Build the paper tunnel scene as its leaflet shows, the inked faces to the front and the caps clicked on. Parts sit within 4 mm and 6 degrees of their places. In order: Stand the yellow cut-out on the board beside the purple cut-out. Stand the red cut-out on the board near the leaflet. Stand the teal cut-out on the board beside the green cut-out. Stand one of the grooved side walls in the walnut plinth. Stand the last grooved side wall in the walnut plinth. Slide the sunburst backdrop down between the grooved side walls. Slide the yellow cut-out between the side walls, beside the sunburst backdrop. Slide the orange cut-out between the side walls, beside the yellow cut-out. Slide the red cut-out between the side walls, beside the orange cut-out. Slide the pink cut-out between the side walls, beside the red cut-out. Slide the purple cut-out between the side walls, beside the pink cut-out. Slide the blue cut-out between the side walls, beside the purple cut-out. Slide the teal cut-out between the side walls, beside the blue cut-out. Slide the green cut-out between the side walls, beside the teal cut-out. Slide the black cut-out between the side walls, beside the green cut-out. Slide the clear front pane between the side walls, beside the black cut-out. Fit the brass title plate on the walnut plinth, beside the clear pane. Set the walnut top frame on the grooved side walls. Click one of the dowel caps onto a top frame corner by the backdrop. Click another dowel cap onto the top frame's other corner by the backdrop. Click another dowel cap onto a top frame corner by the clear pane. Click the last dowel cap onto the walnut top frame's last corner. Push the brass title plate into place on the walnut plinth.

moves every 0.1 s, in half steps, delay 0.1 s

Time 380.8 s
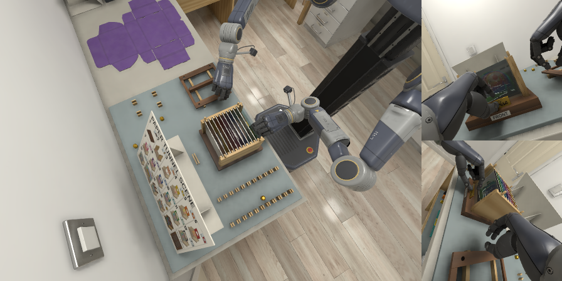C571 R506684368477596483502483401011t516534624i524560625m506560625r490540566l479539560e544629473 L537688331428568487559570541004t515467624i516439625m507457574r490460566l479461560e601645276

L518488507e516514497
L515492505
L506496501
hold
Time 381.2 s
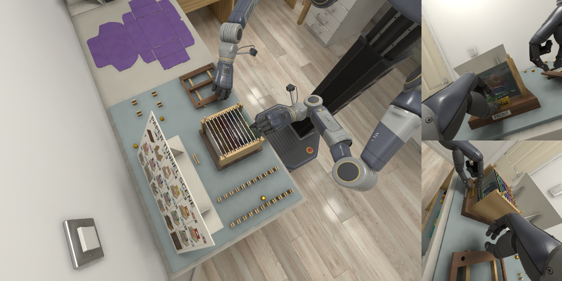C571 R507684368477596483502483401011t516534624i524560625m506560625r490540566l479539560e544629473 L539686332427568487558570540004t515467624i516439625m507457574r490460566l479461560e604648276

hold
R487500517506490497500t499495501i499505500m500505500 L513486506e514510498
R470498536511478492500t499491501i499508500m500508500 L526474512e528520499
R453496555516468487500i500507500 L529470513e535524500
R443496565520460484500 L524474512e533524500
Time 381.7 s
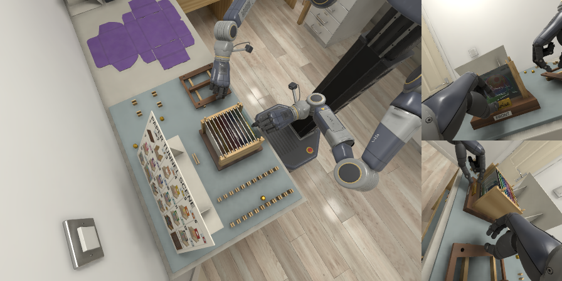C571 R503684372481597486509487401020t515530625i523565625m506564625r490540566l479539560e543628473 L542683333428568487558570540004t515467624i516439625m507457574r490460566l479461560e606650276

R443496565519458482500 L515484505e520516500
R447494558518460485500 L506494501
R457494546514470487500
R473496531511480492500
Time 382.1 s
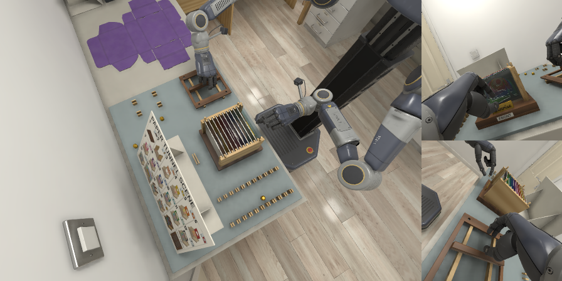C571 R493683384494600494534496406028t514525625i524568625m506568625r490540566l479539560e534624465 L545680335428568487558570540004t515467624i516439625m507457574r490460566l479461560e611654276

R489498516508488497500
hold
hold
hold
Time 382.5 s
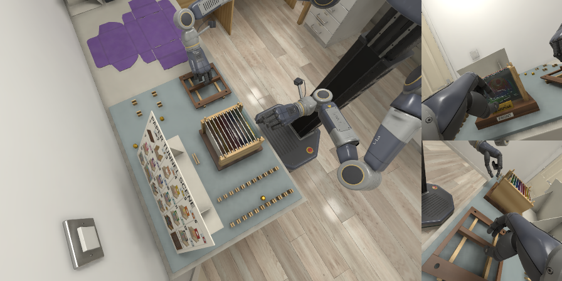C571 R488683390500600500546500411028t514525625i524568625m506568625r490540566l479539560e530623461 L545680335427568487558571540004t515467624i516439625m507457574r490460566l479461560e611654276

R500514500
R500530500
R502532500
R502526500e499508494
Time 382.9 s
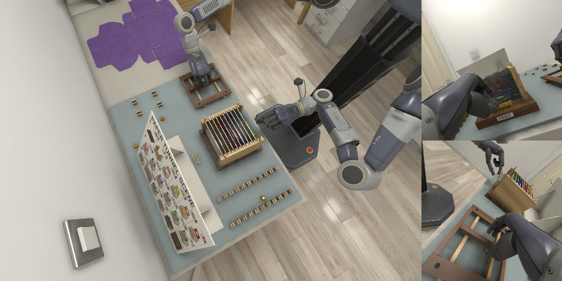C571 R488687390500600500546500411028t514525625i524568625m506568625r490540566l479539560e530625460 L545680335427568487558570540004t515467624i516439625m507457574r490460566l479461560e611654276

R502524500e499506494
R502522500
R504512499
hold
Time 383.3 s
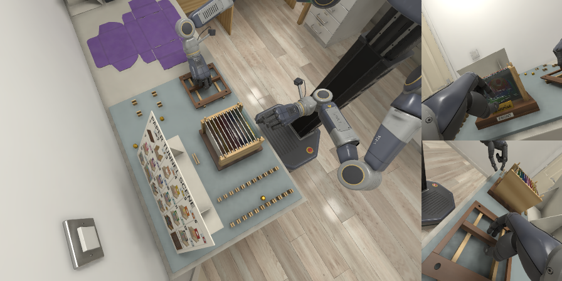C571 R487692390500600500546500411028t514525625i524568625m506568625r490540566l479539560e530627459 L545680335427568487558571540004t515467624i516439625m507457574r490460566l479461560e611654276

R502498500
hold
Rt501507500i500496500m500496500
Rt501508500i500495500m500495500
Rt500507500i500495500m500495500
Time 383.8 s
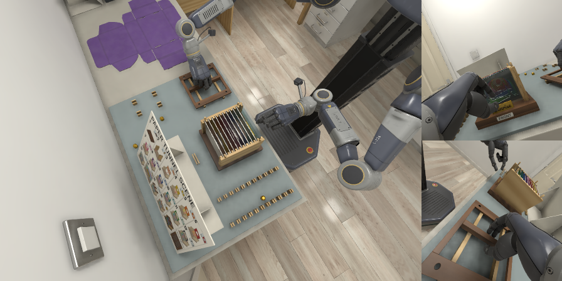C571 R487692390500600500546500411022t515529625i524566625m506566625r490540566l479539560e530627459 L545680335427568487558570540004t515467624i516439625m507457574r490460566l479461560e611654276

Rt500506500i500495500m500495500
Rt500506500i500495500m500495500
Rt500506500i500495500m500495500
Rt500506498i499497499m500497499
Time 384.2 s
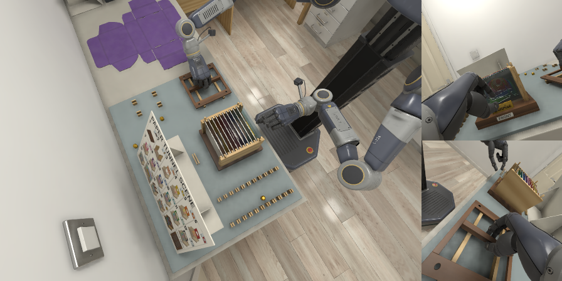C571 R487692390500600500546500411011t515535626i524561626m506561626r490540566l479539560e530627459 L545680335427568487558570540004t515467624i516439625m507457574r490460566l479461560e611654276

Rt501517493i498493497m500493496r500501498l500501498
Rt503527488i498488495m499488493r500500497l501500497
Rt504529487i498486495m499487493r500500497l501501497
Rr500500497l501501497
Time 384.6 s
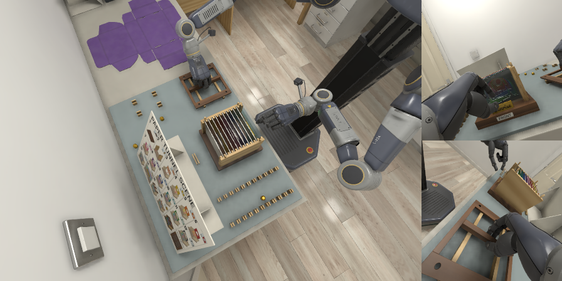C571 R487692390500600500546500411008t515537624i524560625m506560625r490540564l479539558e530627459 L545680335427568487558570540004t515467624i516439625m507457574r490460566l479461560e611654276

Rr500500497
Rm500487494r500500497l500500498
hold
Rr500501497l500500498
R504496499
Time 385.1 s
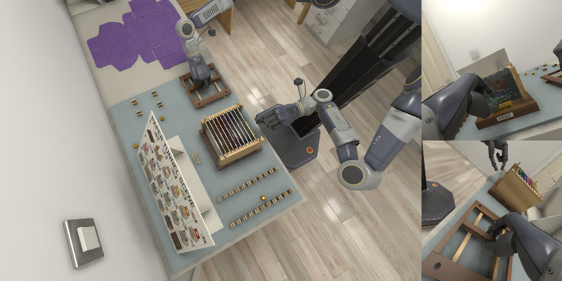C571 R487692390500600500546500411008t515537624i524560625m506560625r490540560l479540554e530627459 L545680335427568487558570540004t515467624i516439625m507457574r490460566l479461560e611654276

R502482500r500501497l500501498
R502462500
R505440491
R511424482r499501499l500501499e490460502
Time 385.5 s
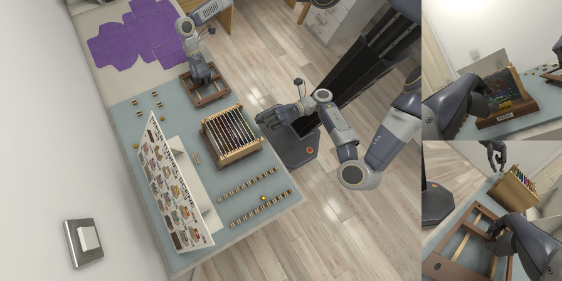C571 R487689390500600500546500411008t515537624i524560625m507560625r490541557l478541552e530626460 L545680335427568487558570540004t515467624i516439625m507457574r490460566l479461560e611654276

R518412462e487454496
R525404445e481454485
R529404434e480452479
R530404430e479454471
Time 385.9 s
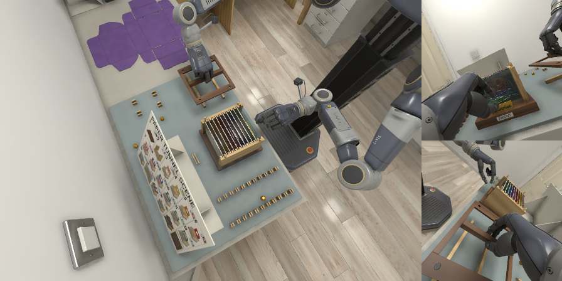C571 R490671383500600500546500411008t515537624i524560625m507560625r490542556l478542551e528616459 L545680335427568487558571540004t515467624i516439625m507457574r490460566l479461560e611654276

R531410425500502500500e477454463
R535416421e476456456
R538426414e476462447
R540438407e477464439
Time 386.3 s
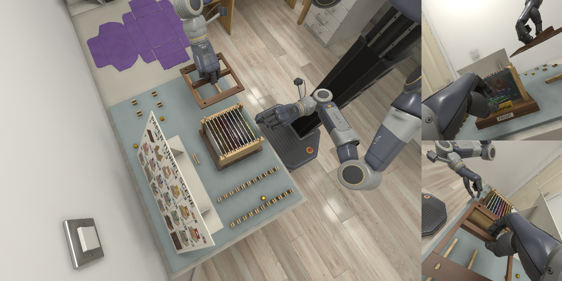C571 R497651367500600501545501411008t515537624i524560625m507560625r490542556l478542551e523606452 L545680335427568487558571540004t515467624i516439625m507457574r490460566l479461560e611653276

R543458399e477472429
R544476395500502498500e480478424
R544502393e484494422
R543526397e485510417
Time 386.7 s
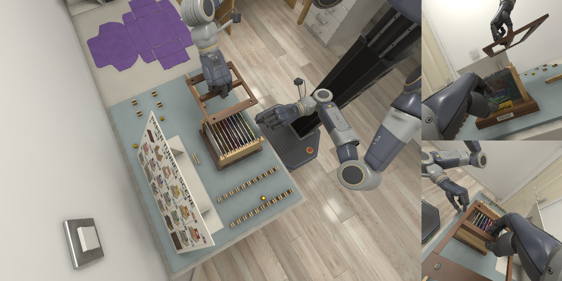C571 R505642345501600501545500411008t515537624i524560625m507560625r490542556l478542551e518599437 L545680335427568487558570540004t515467624i516439625m507457574r490460566l479461560e611654276

R538540408e491516426
R535548421
R523550449
R512542476
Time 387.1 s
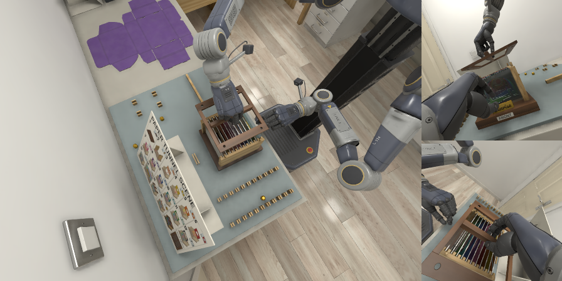C571 R513650324501600501545500411008t515537624i524560625m507560625r490542556l478542551e516602421 L545680335427568487558570540004t515467624i516439625m507457574r490460566l479461560e611654276

R505526493
hold
hold
hold
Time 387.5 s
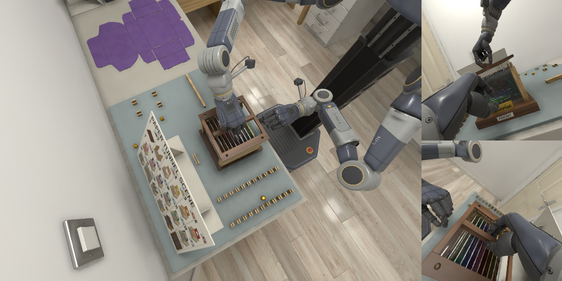C571 R515656321501600501545500410008t515537624i524560625m507560625r490542556l478542551e516606418 L545680335427568487558570540004t515467624i516439625m507457574r490460566l479461560e611654276

hold
hold
R500498502
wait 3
R500502502498502498500
R501506504
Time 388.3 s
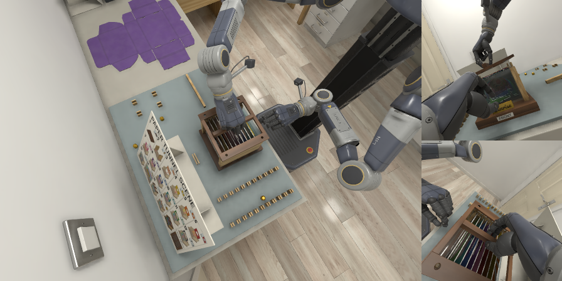C571 R514656321501600500544500410008t515537624i524560625m507560625r490542556l478542551e516606418 L545680335427568487558570540004t515467624i516439625m507457574r490460566l479461560e611654276

R501506504498502498500
hold
R502498500
hold
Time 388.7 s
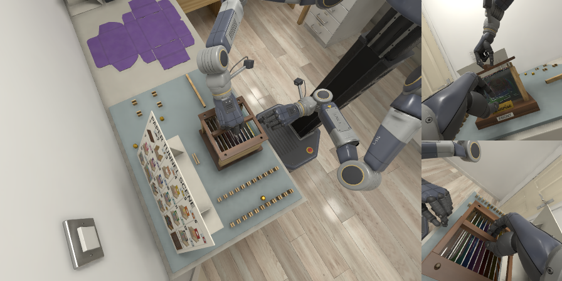C571 R514657321502600499543498410008t515537624i524560625m507560625r490542556l478542551e516607419 L545680335427568487558570540004t515467624i516439625m507457574r490460566l479461560e611654276

hold
R504502499
R504506499
R502508502
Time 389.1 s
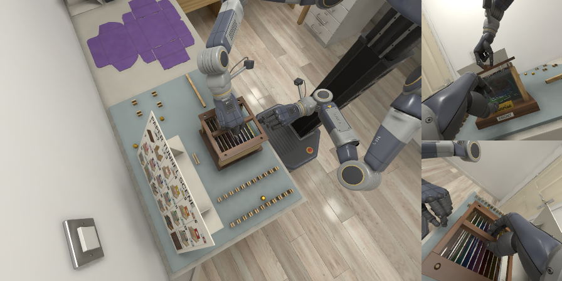C571 R514658321502600499543498410008t515537624i524560625m507560625r490542556l478542551e516607419 L545680335427568487558570540004t515467624i516439625m507457574r490460566l479461560e611654276

R502508502e500496498
Re500494498
hold
hold
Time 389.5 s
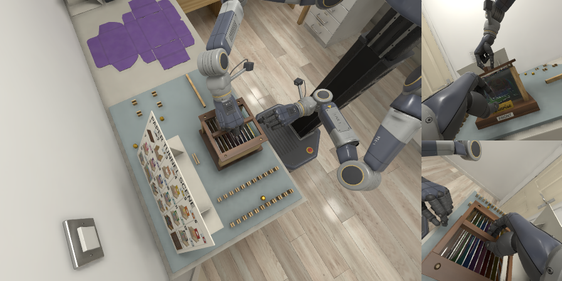C571 R514659321502600499543498410008t515537624i524560625m507560625r490542556l478542551e516607419 L545680335427568487558570540004t515467624i516439625m507457574r490460566l479461560e611654276

hold
R502504500
R502512502
R502514502
R500510502
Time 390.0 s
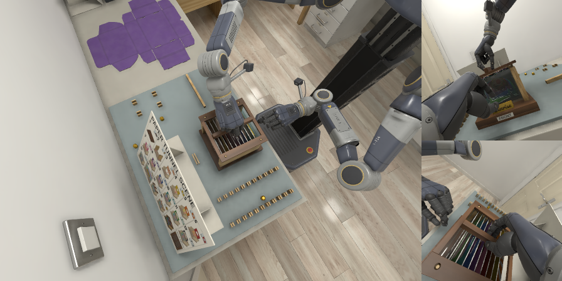C571 R514661321502600499543498410008t515537624i524560625m507560625r490542556l478542551e516608419 L545680335427568487558570540004t515467624i516439625m507457574r490460566l479461560e611654276

R500506502
hold
hold
hold
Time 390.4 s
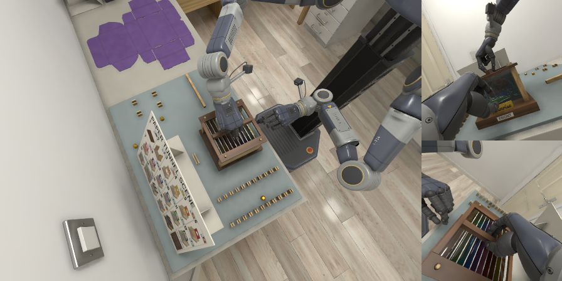C571 R514662321502600499543498410009t515536625i524560625m506560625r490542556l478542551e516609419 L545680335427568487558570540004t515467624i516439625m507457574r490460566l479461560e611654276

hold
Rt502514495i498493497m499493497
Rt499500500i500499500m500499500
Rt500499500i500502500m500501500
Rt500498500i500503500m500503500 L502496500
Rt500497500i500504500m500504500 L500476498
Rt500491500i500507500m500508500r500499502l500499501 L497452494
R502498500i500505500m500505500r501497503l500500503 L495428493e496476487
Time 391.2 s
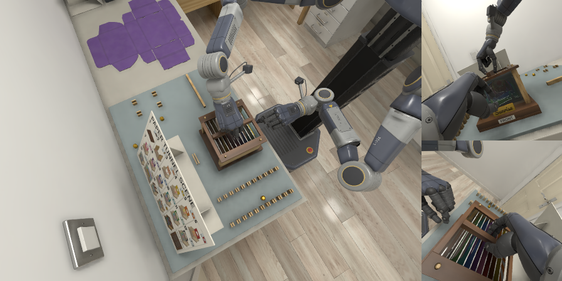C571 R514662321502600499543498410017t515533625i524564626m507564626r490542556l478542551e516609419 L545676334427568487558570541004t515467624i516439625m507457574r490460566l479461560e611654276

Rm500502500r500499506l500499504 L492410491e492472487
Rr500500504 L492400491e490476488
Rr500499503l501498504 L492398489e486480490
R502498502r500500502 L492402489e483482495
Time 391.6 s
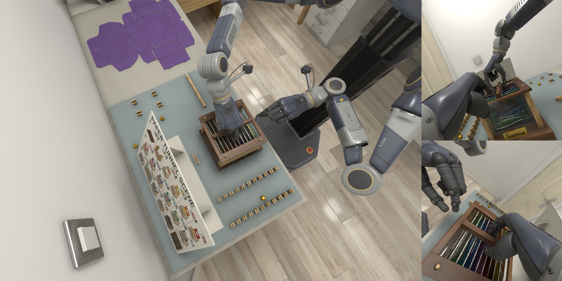C571 R514662321502600499543498410027t515526625i524568626m507568626r490540562l478541555e516609419 L543657332428568487559570541004t515467624i516439625m507457574r490460566l479461560e609649273

Rr500500502l501499503 L492414491e482484499
Rr500500502 L495434495e482486501
Rr500500502 L497454496
Rl500500501 L500476498
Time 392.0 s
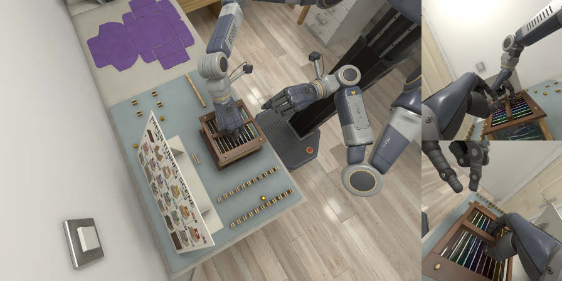C571 R514662321502600499543498410028t515525625i524568626m507568626r490540565l479539559e516609419 L541640330428568487559570540004t515467624i516439625m507457574r490460566l479461560e605645273

Rr500501501
L502498502
hold
Li500499500
Lt500505501i500493501m499500504
Lt499519503i499479503m499496522
Lt499533502i504466501m498473543
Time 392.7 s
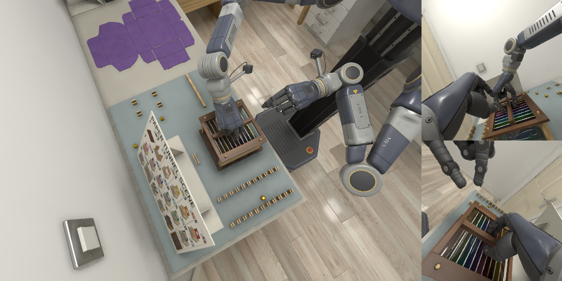C571 R514662321502600499543498410028t515525625i524568626m507568626r490540566l479539560e516609419 L541638330427568487558570540006t515468624i516437626m506457575r490460566l479461560e604645273

Lt500537498i507468498m497449543
Lt501526496i507477496m500452526
Li505489497m503467505
Lm503482500
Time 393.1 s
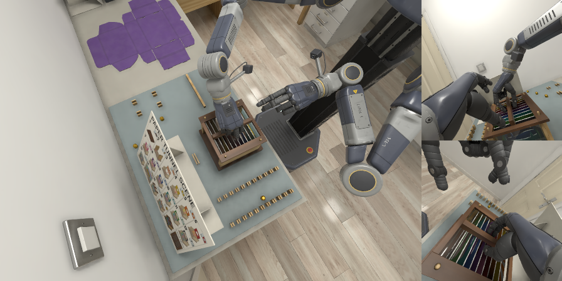C571 R514662321502600499543498410028t515525625i524568626m507568626r490540566l479539560e516609419 L541638330427568487558570540087t515507625i521399626m504411626r490460566l479461560e604645273

hold
Li500499500
R502496502 L504512501t500497501i500507501m500505500
R502482502 L515576503497498494500t500489501i500516501m500512499e524516496
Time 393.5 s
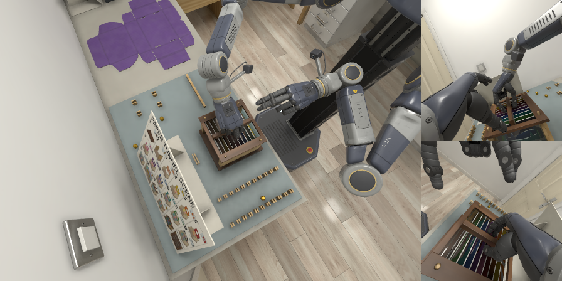C571 R514662321502600499543498410028t515525625i524568626m507568626r490540566l479539560e516609419 L541638330427568487558570541096t515512623i524394624m507394626r490460566l479461560e604645273

R502468502 L525644506494496489500t500489501m500511500e536528500
R502460500 L533668504493494485500t500488500i500511500m500512500e552546509
R502454500 L536660500492492479500t500490500i500512500m500512500e552550517
R502462502 L537624493491492473500t500488500i500512500m500512500e535536514
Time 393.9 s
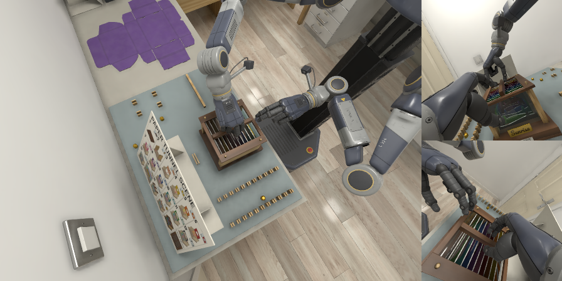C571 R514657321502600499543498410028t515525625i524568626m507568626r490540566l479539560e516606419 L545664330433572482562568540075t515499625i524411625m506407625r490460566l479461560e612651274

R500480502 L535574480487490464500t500488500i500512500m499502501e519516505
L523550457490488453500t500490500i500511500m495508504e517504495
L516536442495486448500t500490500i500505500m491514506e522496486
R497504492 L516532428498484445500t500491500i500504500e529492481
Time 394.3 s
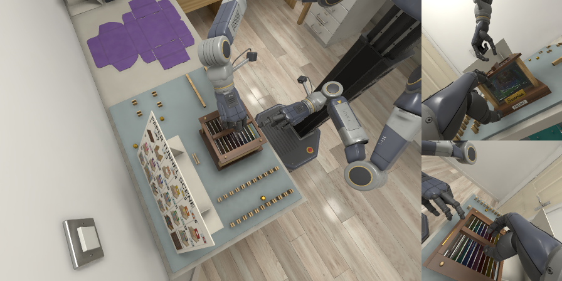C571 R515651322502600498543498410028t515525625i524568626m507568626r490540566l479539560e516603419 L554677329445579471570562536069t515485625i524427626m519374616r490460566l479461560e616655276

L511534415502480443500t500502500i500501500m483525513e537492477
L505538402506480440500t500501499i500503499m481530515r500499498l500499498e546490474
L495544391511480439500t500501499m480532517r500500497l500500497e558486469
L488550384517480438500t500495499i500504499m480537519r500500497e561482469
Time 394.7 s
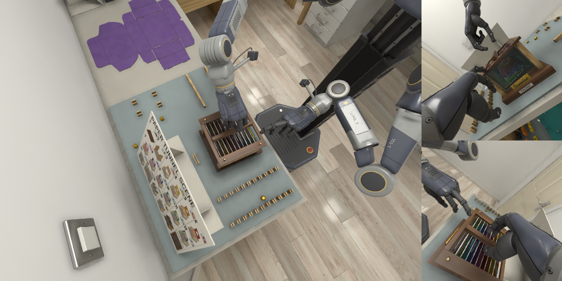C571 R516651323502600498543498410028t515525625i524568626m507568626r490540566l479539560e516604418 L560677319465587464581547535069t515481624i524431625m527363607r490460565l479461559e620651270

L485550395524486439500t500495499i499504500m489543521r500500497l501500498
L493504493502500500500t500495500m494541525e498500500
L479496520494502513500t500501501i500497501m503551532r500500499e468512514
Lt500509501i501488501m505548521r500500502l500500502e476512514
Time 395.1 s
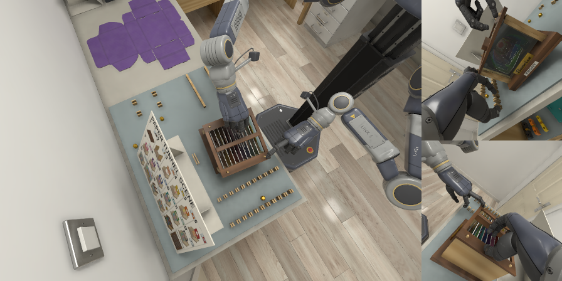C571 R516651321502600499544498410026t515527624i524568626m507568625r490540566l479539560e516604418 L562678308474590465584539538064t515476623i523435625m501358604r490460562l479461556e630646264

Lt500513501i501483501m501533505r500501503l500500503
Lt500511500i500486500m501517500r500500502
Lr500500502l500500502
Lm500503500e511512506
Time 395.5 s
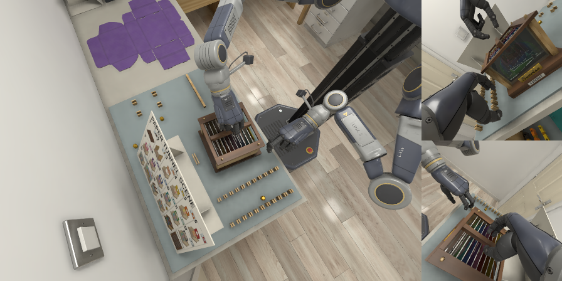C571 R514652321502600499543498410027t515526625i524568626m507568625r490540566l479539560e516603419 L559679309475590466584538538056t515487625i524419626m506414625r490460564l479461559e626648265

Le532534519
Le548550532
Le552554540
Le551552546
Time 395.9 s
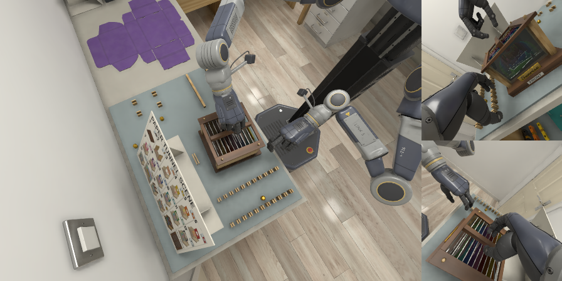C571 R514652321502600499543498410027t515526625i524568626m507568625r490540566l479539560e516603419 L559679309476591466585536539058t515490624i524416625m506417625r490460566l479461560e633654270

Le549548548
Le548544552
L504502497500502500500t500495500i500504500m500504500e545534547
L520504486505506495500t500488500i500512500m500512500e552498505
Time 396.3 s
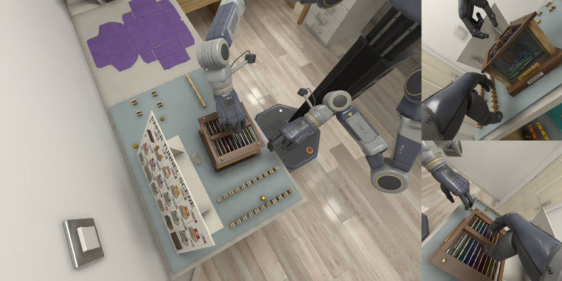C571 R514651321502600499543498410027t515526625i524568626m507568625r490540566l479539560e516603419 L559678309476591466585536538058t515490624i524416625m506417625r490460566l479461560e643665280

L539508471510512488500t500488500i500512500m500512500e566456460
L542514442517518483500t500499500i500501500m500501500
L536520418522522478500t500501500i500502500m500502500
L510520407524522477500t500497500i500504500m500503500
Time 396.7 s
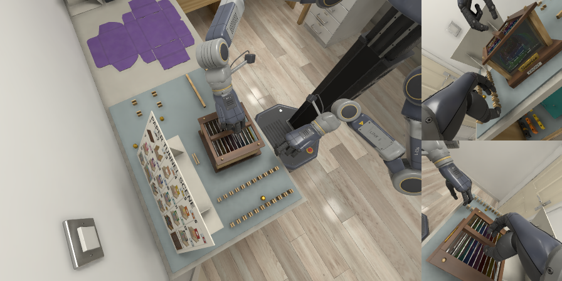C571 R514652321502600499543498410027t515526625i524568626m507568625r490540566l479539560e516603419 L565681303481595475590527533037t515480624i524427626m506427625r490460566l479461560e658657275

L478518400523520480500t500496500m500505500
L452514399519518482500t500495500
L438510405516514485500t500496499i500503499m500503499l500500499
L436510416512512490500t500498500i501500500m500501500l500501500
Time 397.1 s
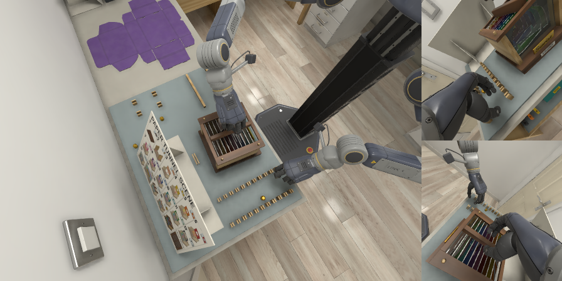C571 R514652321502600499543498410027t515526625i524568626m507568625r490540566l479539560e516603419 L563685282495600492597507521032t515477624i524431626m506430625r490460566l479461560e665636262

L440508425511510492500i500499500l500501500
L453506443507508495500m500499500l500500501e444470480
L467504463506506497500m500499500l500499500
L483502483
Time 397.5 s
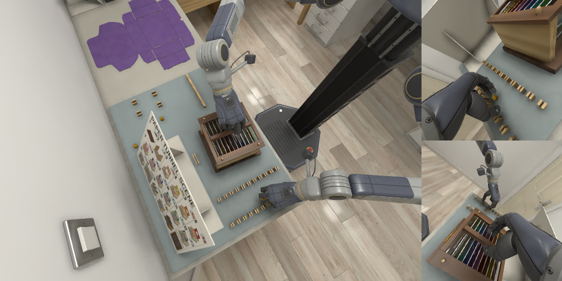C571 R514652321502600499543498410027t515526625i524568626m507568625r490540566l479539560e516603419 L550687265502600500599498514029t515475624i524431625m506431625r490460566l479462560e652626255

L495500495500500500500
hold
hold
hold
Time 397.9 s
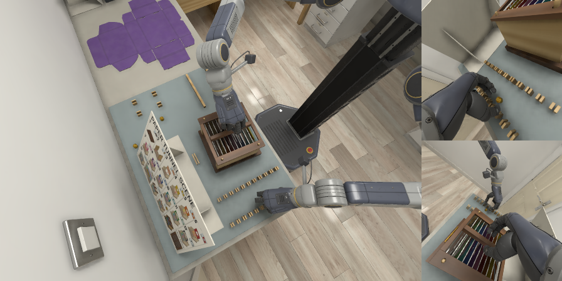C571 R514652321502600499543498410027t515526625i524568626m507568625r490540566l479539560e516603419 L548688263503600502599497513030t515475624i524431625m506431625r490460566l478461560e650625255

hold
hold
L503500504
hold
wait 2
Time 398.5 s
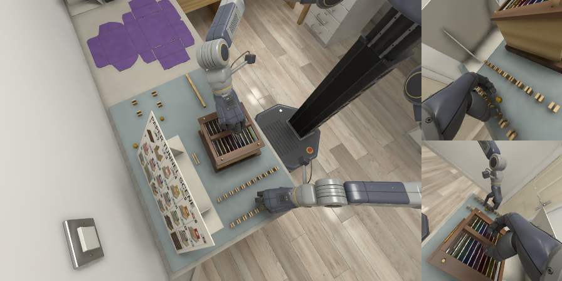C571 R514652321502600499543498410027t515526625i524568626m507568625r490540566l479539560e516603419 L548688263502600501599497513030t515475624i524431625m506431625r490460566l478461560e650625255

L492498499498500502500
L483496497497500505500
hold
hold
L500498502
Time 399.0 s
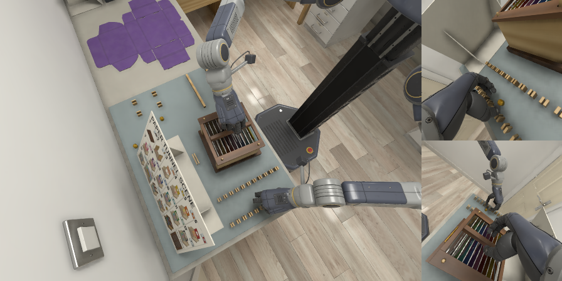C571 R514652321502600499543498410027t515526625i524568626m507568625r490540566l479539560e516603419 L546688262501600500599499513030t515475624i524431625m506431625r490460566l478461560e649626255

hold
L500502502
L502514502
L502528502
L502530500
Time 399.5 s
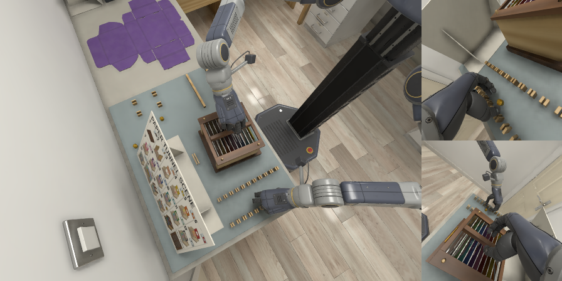C571 R514652321502600499543498410027t515526625i524568626m507568625r490540566l479539560e516603419 L546690262501600500599499513030t515475624i524431625m506431625r490460566l478461560e649627255

L502526500
L502524502
L502522502
L500512502
